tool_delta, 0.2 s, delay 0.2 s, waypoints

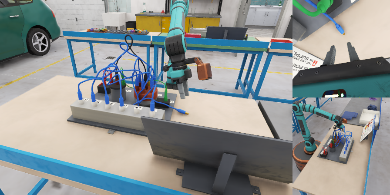R 177 393 702, 23 93 -28, 57 11 81, 35. Base. Camera 485, 0 50 87, 100 0 0

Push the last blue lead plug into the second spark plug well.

R512502541502498502500 B500500500
